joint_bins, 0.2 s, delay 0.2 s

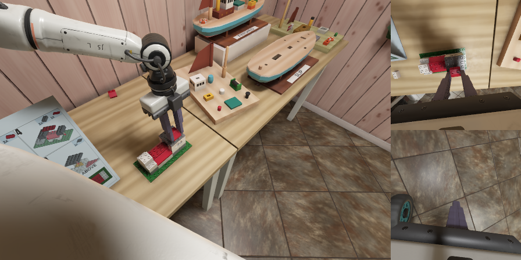R joints -16 9 10 28 -86 -3 -98, 73 -423 333, 19 -27 -94, -5 -96 26, 0. L joints 100 53 -115 108 -84 69 124, 428 238 844, -3 -10 -99, 95 -30 0, 30. Torso joints 343. Base. Head 25 52. Camera 138 32 1305, 56 26 -79, 42 -91 0

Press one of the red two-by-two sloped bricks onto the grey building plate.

128 128 128 128 128 128 128 0 124 127 127 126 126 125 125 0 128 128 128 128 128 128
